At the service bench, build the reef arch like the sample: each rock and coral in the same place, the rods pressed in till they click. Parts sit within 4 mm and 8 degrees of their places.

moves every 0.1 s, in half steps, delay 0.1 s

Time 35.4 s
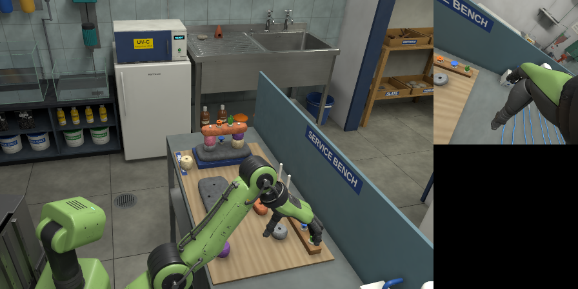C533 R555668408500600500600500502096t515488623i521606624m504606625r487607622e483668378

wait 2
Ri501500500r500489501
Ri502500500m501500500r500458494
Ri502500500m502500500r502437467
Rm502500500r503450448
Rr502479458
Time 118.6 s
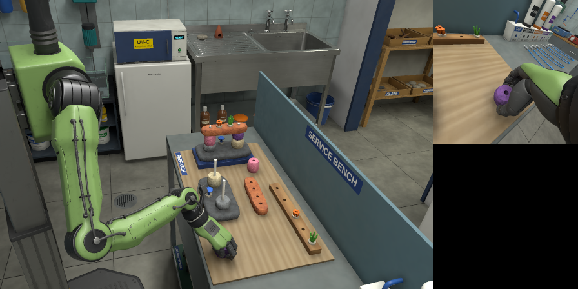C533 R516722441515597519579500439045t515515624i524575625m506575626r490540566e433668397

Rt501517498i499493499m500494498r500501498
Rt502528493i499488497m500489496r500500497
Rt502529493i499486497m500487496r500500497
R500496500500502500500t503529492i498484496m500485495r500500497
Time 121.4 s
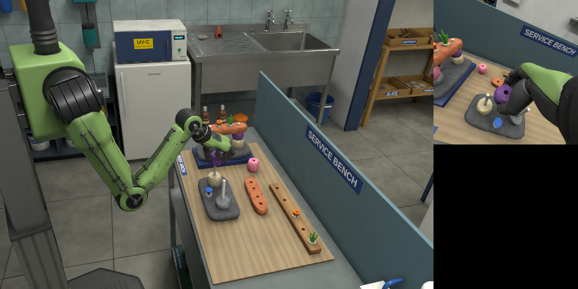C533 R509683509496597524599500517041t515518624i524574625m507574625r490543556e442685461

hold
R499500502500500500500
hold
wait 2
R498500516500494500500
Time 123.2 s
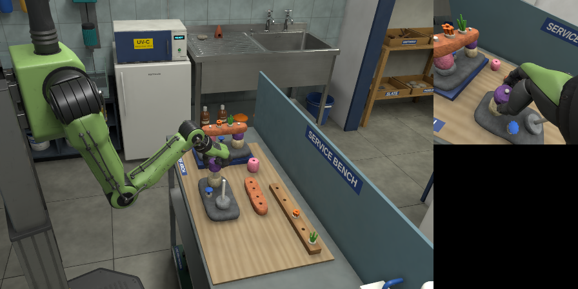C533 R509700518493597523596500528041t516518624i524575626m506574625r490543556e433687463

R500526500
R500512500
R500502500
hold
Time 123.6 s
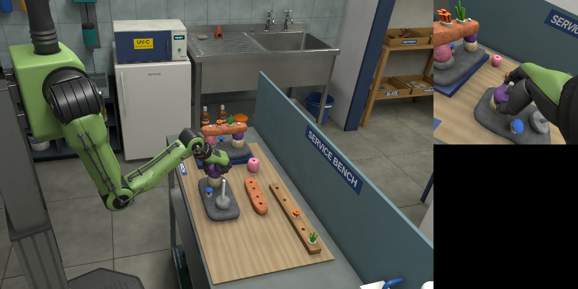C533 R509705518494597523596499528041t516518624i524574626m506574625r490543556e432687463

hold
Rt501522495i499488498m500489497
Rt500508499i500496499m500496499
Rt500499500i500501500m500501500
Rt500498500i500502500m500502500
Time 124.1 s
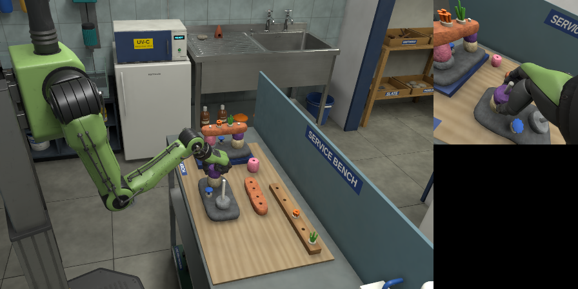C533 R508705518494597523596500528043t516517624i524575625m506575626r490543556e432687462

Rt500497500i500503500m500503500
Rt500497500i500504500m500504500
Rt499491500i500510500m500510500r500498504
Rt499493500i499508500r500499505
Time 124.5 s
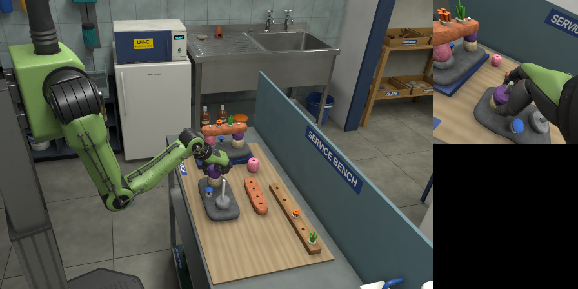C533 R509705518494597523596500528054t516512625i524581626m506580626r490542557e432688462

Rr500499505
Rr500499505
Rr500499505
R500496500r500499504
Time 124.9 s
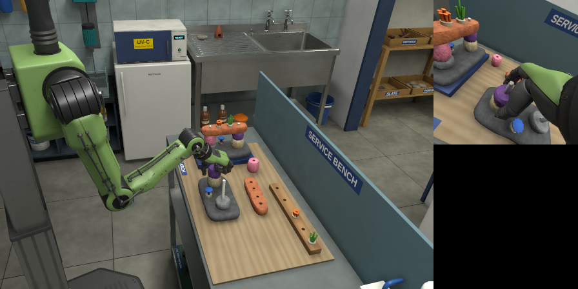C533 R509705518494597523596500528064t515507624i523586626m506586626r490541564e432688462

R500492500t500501500
R500476500
R502460504
R511452526501494498500
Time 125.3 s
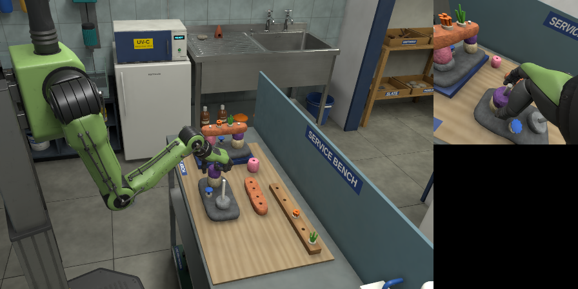C533 R509700518494597523596500528063t515508624i523586626m506586626r490540566e433687464

R520458550501486498500
R530480576501482496500
R536502591502480494500
R546512591503484492500
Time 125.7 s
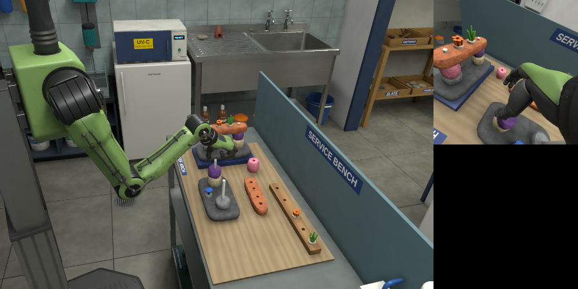C533 R514696532493597523592497539063t515508624i523586626m506586626r490540566e440683475

R557514584504488491500
R572514567504496491500
R584514551504502491500
R593516536504508491500
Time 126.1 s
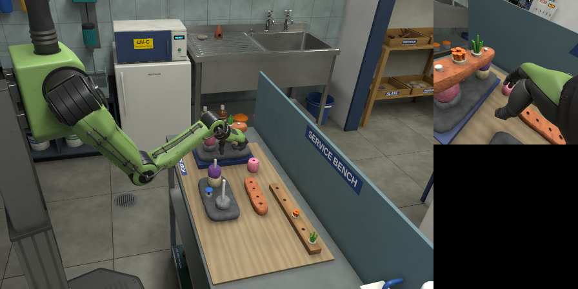C533 R529698547498597525590491543063t515508624i523586626m506586626r490540566e451676484

R597518524503510492500
R589526515503510492500
R574534509505510494500
R546542502
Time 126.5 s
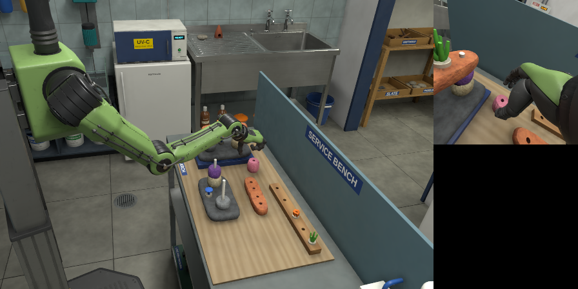C533 R547704552504596528592486537063t515508624i523586626m506586626r490540566e463667486

R521538499
R507526498
hold
R501500498500500500500
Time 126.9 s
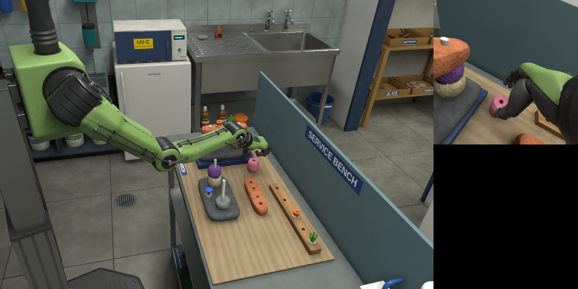C533 R550709552505596528592485536063t515508624i523586626m506586626r490540566e465666486

R501500498
hold
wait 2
R498514499t500505500i500496500m500495500
R498530499
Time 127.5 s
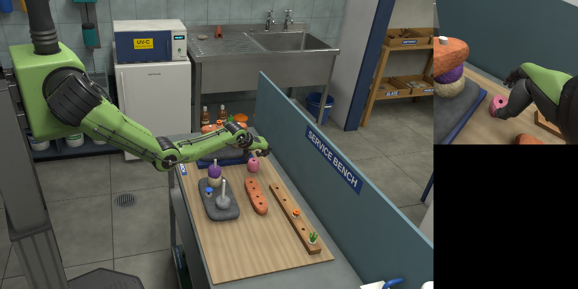C533 R550710552505596528592485535061t515509624i523585626m506585626r490540566e465666486

R498540499500500500500i500495500m500495500
R500538500t500504500i500495500m500495500
R500536500t500504500i500495500m500495500
R500530500t500504500i500495500m500495500
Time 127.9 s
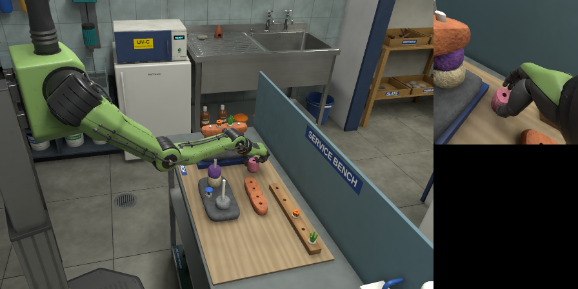C533 R549718552505596528592485535049t516514625i523579626m506578626r490540566e466665486

R500518500t499499500i500495500m500494500
Ri500495500m500494500
Rt500501500i500499500m500499500
Rt501514498i500497499m500497498r500500499
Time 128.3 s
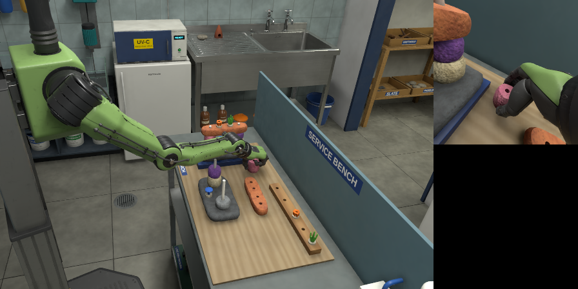C533 R550720552505596528592485535046t515513625i523574626m506573626r490540566e466665486

Rt502526495i499492498m500493497r500500497
Rt502531492i499487497m500488495
Rt502528493i499486497m500487496r500500497
R500496500t502528493i499484497m500485496r500500497
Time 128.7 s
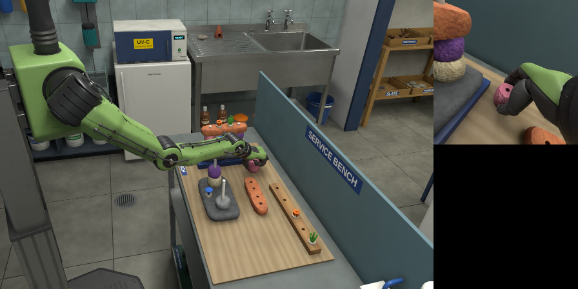C533 R549720552505596528592485535041t515518624i524575625m506574625r490540563e466665486

R500476497t503528493
R498452493i498485497r500500497
R492430481500502500500
R481422465500504500500t503529492r500501497
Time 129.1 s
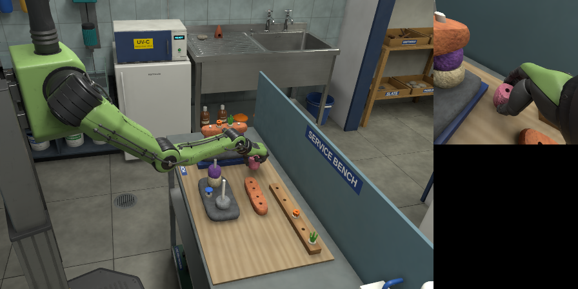C533 R549712550505596528593485535041t515517624i524574625m507573625r490540559e464668485

R471428445500506500500
R463440429500508500500
R457448417500512500500r500501498
R454450412500514500500
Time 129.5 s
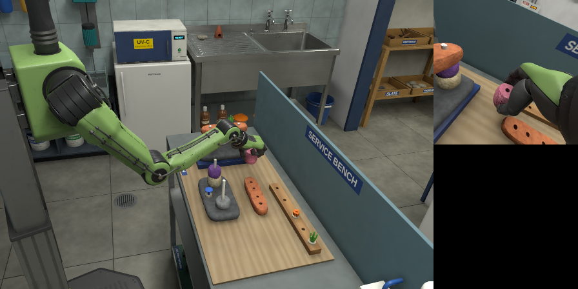C533 R542698536507596528594484529041t515518624i524574625m507573625r490542557e456676476

R452452408500514500500
R452452408499516502500
R452452408499518502500
R455452410499518502500
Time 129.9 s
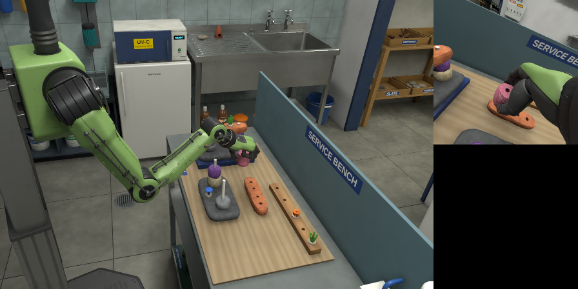C533 R532688517510596527597484518041t515518624i524574625m507573625r490542556e450682463

R455454413500520500500t504529492r500501500
R457456417500520500500
R467470435499518502500
R478482456499512502500
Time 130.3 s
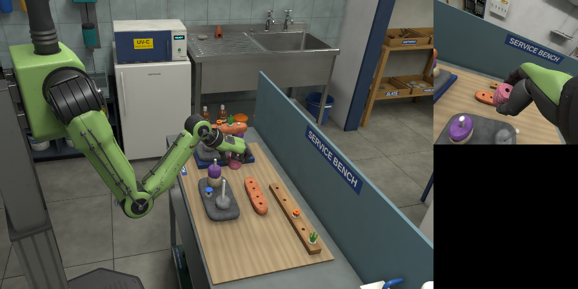C533 R523680500514596525599484505041t516518624i524574625m507573625r490543556e449684449

R491494478499506502500
R498498493
hold
hold
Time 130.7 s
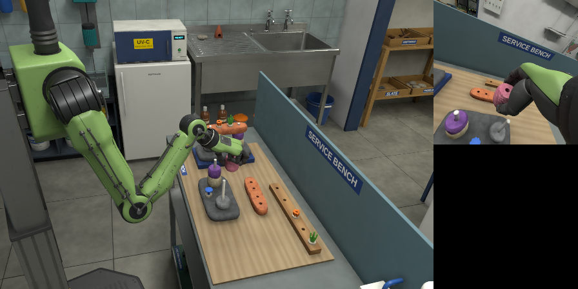C533 R522679497514596524599485502041t516518624i524574625m507573625r490543556e449684447

hold
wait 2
R488504483500504500500
R477510465500508500500
R470514454500510500500
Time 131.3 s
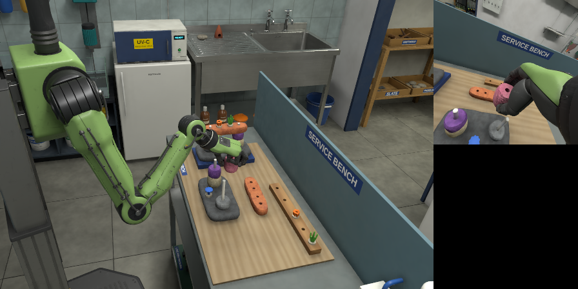C533 R520680494515596524599485499041t516518624i524574625m507573625r490543556e447684442

R473516457500510500500
R482520474
R494526491500500500500
R500534500500498500500
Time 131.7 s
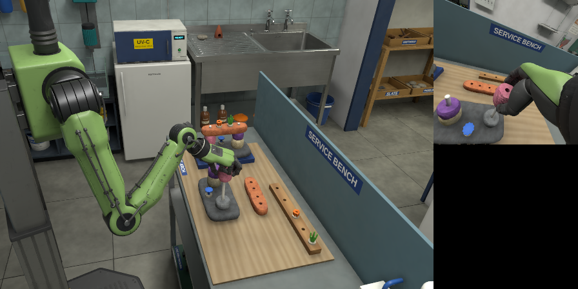C533 R516684488516596523599485496041t516518624i524574625m507573625r490543556e442684434

R500540500500496500500
R500560500500494500500
R503570500500494500500
R501570498500494500500
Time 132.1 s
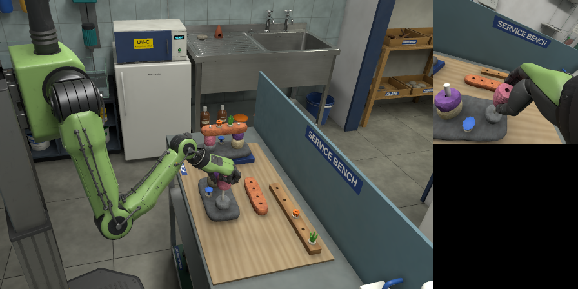C533 R516696488515596524599485499041t517517624i524574625m507573625r490543556e435685431

R500562500500494500500
R502548501
R502530501501498498500
R500514500501498498500
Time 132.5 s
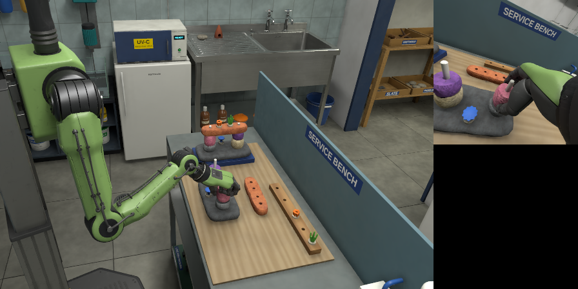C533 R516706488514596525599485502041t517517624i524574625m507573625r490543556e431685429

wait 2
Rt501523495i499489498m499490497
Rt500508499i500496499m500496499
R501500498t500499500i500501500m500501500
R501494498t500498500i500502500m500502500
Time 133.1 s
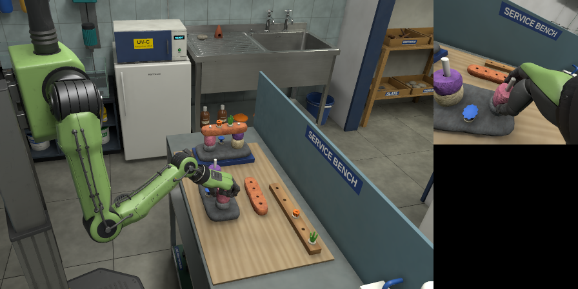C533 R516706488514596525599484503044t517516624i524575625m506574625r490543556e430685429

R500476500499502502500t500497500i500503500m500503500
R502456504500504500500t500497500i500504500m500504500
R509446524499500502500t499490500i500511500m500512500r500498504
R516448548496494502500t499488500i499513500m500515500r500499505
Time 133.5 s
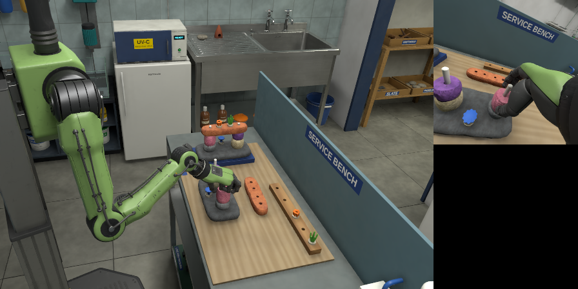C533 R517699489514596524599485502055t516511624i524581625m506580626r490542557e434686432

R530472573494484505500t499491500r500499506
R542502587492478507500r500499506
R561518579492482507500
R576522558492490507500r500499503
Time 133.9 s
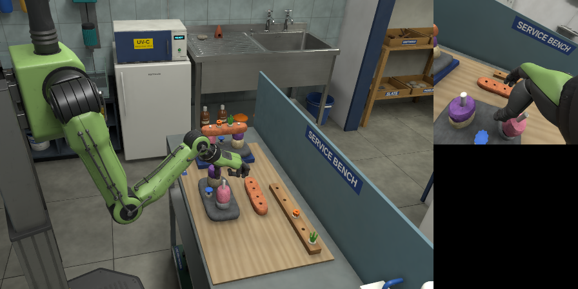C533 R525697505507598520598490514074t515502624i523591625m506591625r490541564e444685452

R592524528492500504500
R598530504492506504500r500500501
R582548492495506504500
R560562490496506502500
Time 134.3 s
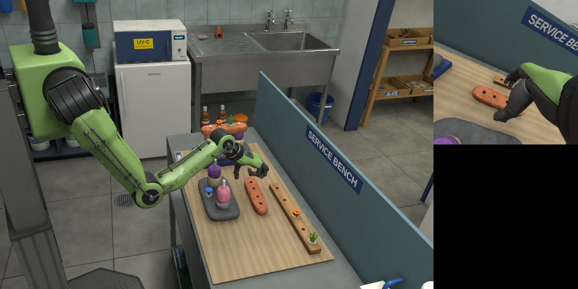C533 R544704509503599515599495514075t515502624i523591625m506592625r490540566e458679460

R533562493
R515546494
R502526494
hold
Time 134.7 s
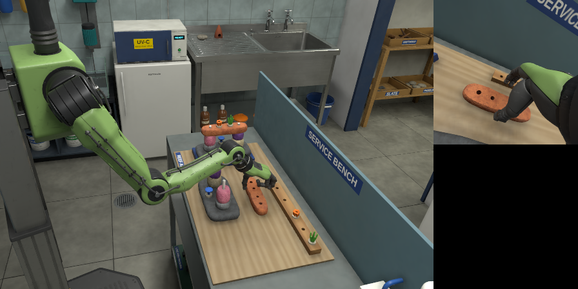C533 R548714508503599515599495513075t515502624i523591625m506592625r490540566e460678460

hold
R500500500
R500500500500500500500
hold
R500500500
hold
R500502500t500505500i500496500m500496500
R500512500i500495500m500495500
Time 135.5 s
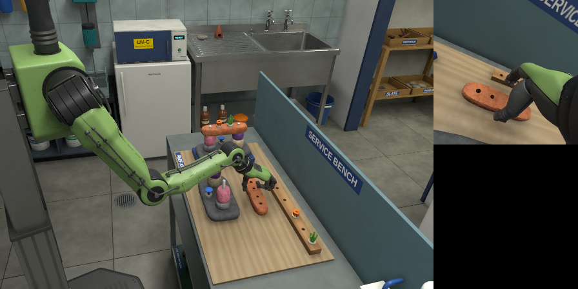C533 R548714508503599515599495513073t515503624i523590625m506591625r490540566e459678460

R500524500500498500500t500505500i500495500m500495500
R500530500t500505500i500495500m500495500
R500530500t500505500i500495500m500495500
R498530499t499505500i500495500m500495500
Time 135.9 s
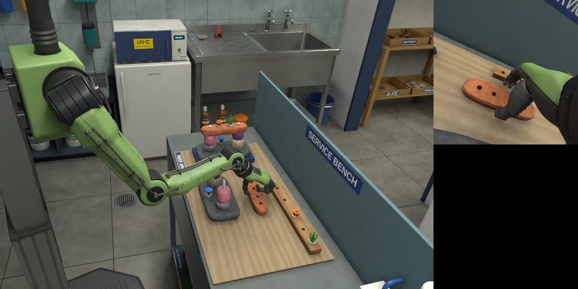C533 R548720508503599515599495513059t516509624i523583625m506584625r490540566e459679460

R498526499500498500500t499505500i500495500m500495500
R500514500t500504500i500495500m500495500
Rt500499500i500495500m500495500
R500500500t501506500i500498500m500497500
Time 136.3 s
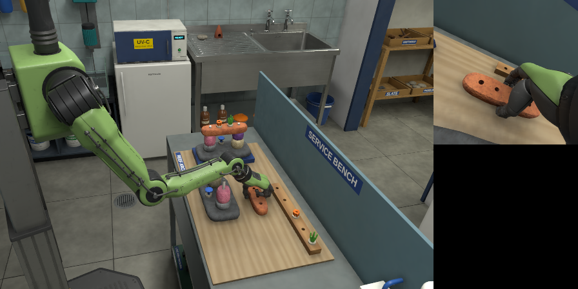C533 R548723508503599514599495514052t515511624i523577625m506578626r490540566e458679460

Rt501521497i500492499m500492498r500500498
Rt503534493i499487498m499487496r500500497
Rt503537491i499484497m499484495
Rt503537490i498481496m499481494r500500497
Rr500500497
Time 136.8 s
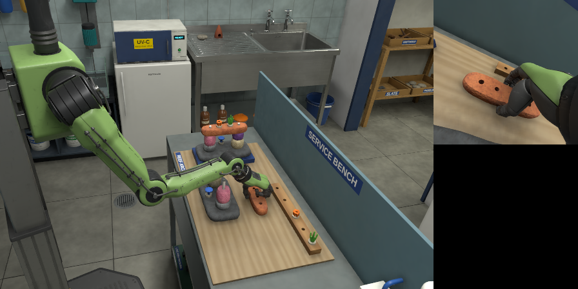C533 R548724507503599514599495514048t515515624i524577625m506578625r490540563e458679460

hold
Rr500501497
hold
hold
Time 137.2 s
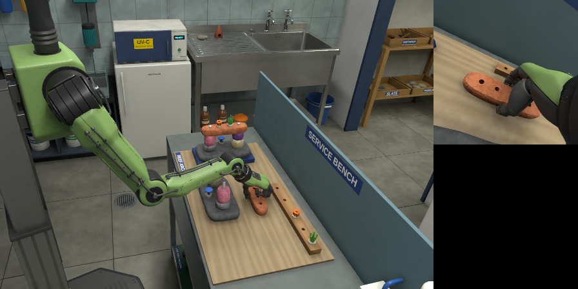C533 R548724508503599514599495514048t515515624i523577625m506578625r490541559e458679460

Rr500501497
R500496500
R500478500
R496452499500502500500
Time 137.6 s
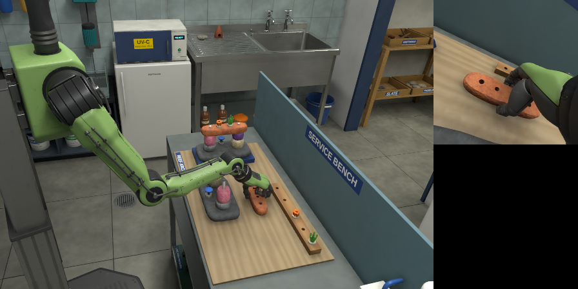C533 R548723507503599514599495514048t515515625i523577625m506578625r490542556e458679460

R484424498
R470406497
R452404494
R439412491
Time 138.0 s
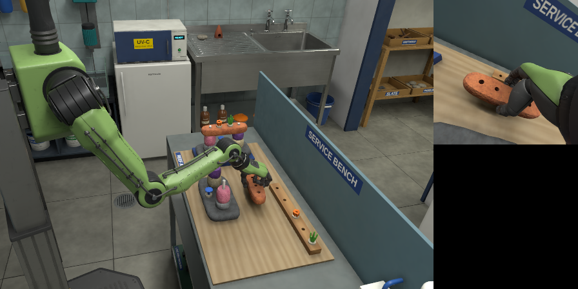C533 R542705507503599514599495513048t515515625i523577625m506578625r490542556e457680458

R430418489500498500500
R426422489500496500500
R426426491500496500500
R430432492500496500500
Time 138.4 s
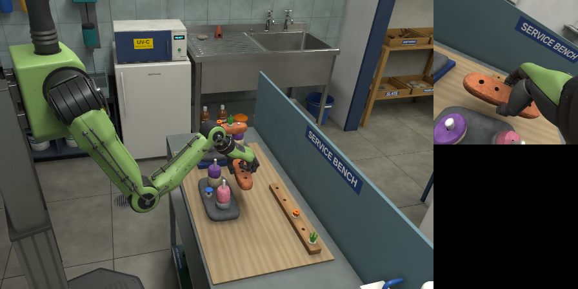C533 R528689504504599515599494515048t515515625i523577625m506578625r490542556e452682456

R446448494499496502500t502537490r500501500
R462468497499496502500
R482486501
hold
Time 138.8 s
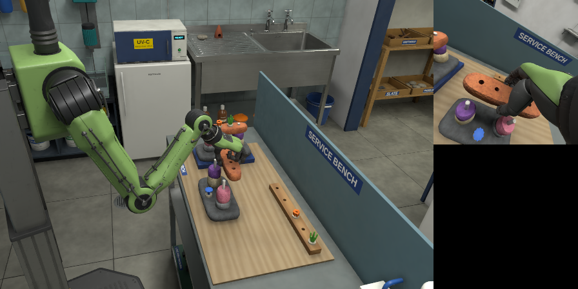C533 R519682503503599515598495517048t515515625i523577625m506578625r490543556e450683456

hold
hold
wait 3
R483502499502498501500
R470510500
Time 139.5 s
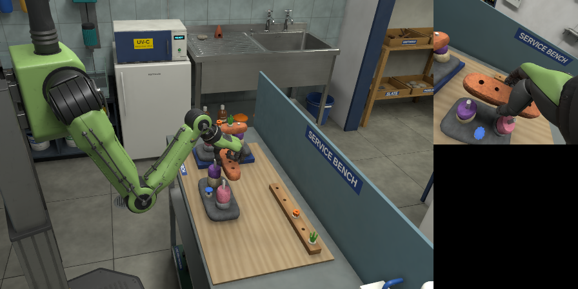C533 R519682503503599515598495518048t514515625i523577625m506578625r490543556e449683456

R466516499502498501500
R473518499502498501500
R484518501502498501500
R493520502
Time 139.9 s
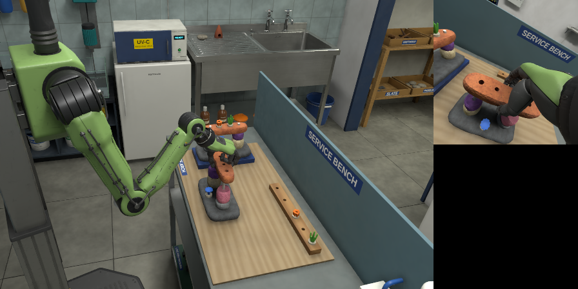C533 R513686503501599516598496519048t514515625i523577625m506578625r490543556e443686455

R499520502
R500516500
R498508499
hold
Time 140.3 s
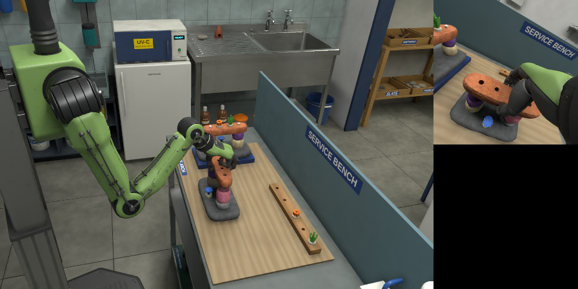C533 R513690503501599516598496520048t515515625i523577625m506578625r490543556e441686453

hold
hold
hold
R500516500501498498500
R500534500
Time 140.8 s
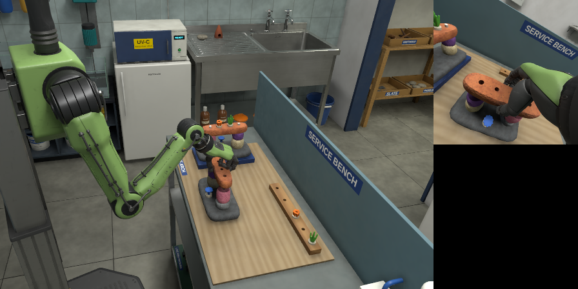C533 R513690503501599516598496520048t515514625i523577625m506578625r490543556e440686453

R500536500500498500500
R500526500
hold
R499504502
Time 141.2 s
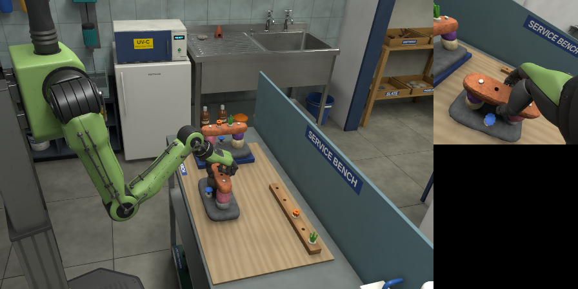C533 R513697503501599516598495521048t515514625i523577625m506578625r490543556e437687451

hold
Rt501537489i499481496m500482495
R500502500t500528493i499485497m500486496
Rt500510499i500495499m500495499
Rt500499500i500501500m500501500
Rt500498500i500503500m500502500
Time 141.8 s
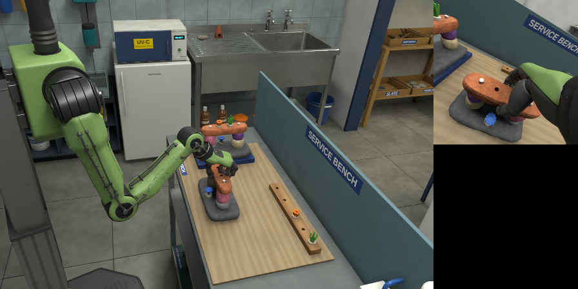C533 R513697503501599516598495521051t515513625i523578625m506579625r490543556e437687451

Rt500498500i500503500m500503500
Rt500497500i500504500m500504500
Rt500495500i500505500m500506500r500498504
Rt500497500m500503500r500499505
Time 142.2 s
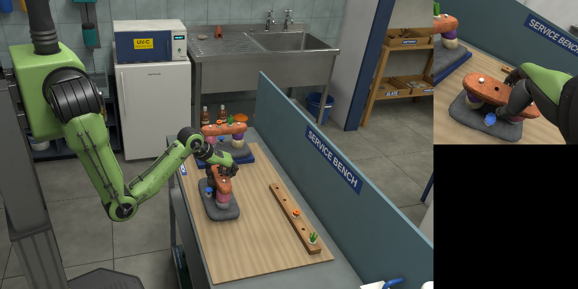C533 R513697503501599516598495521057t515510625i523582625m506582625r490543556e437687451

Rt500499500r500499505
Rt500501500r500499505
R500498500r500499505
R500494500r500499504
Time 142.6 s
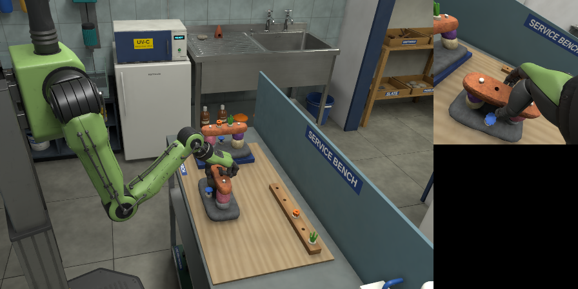C533 R513697503501599516598495521061t515508625i523584625m506585625r490541564e437687451

R500486500t500501500
R500466500500502500500
R504446498500504500500
R524438485498510499500
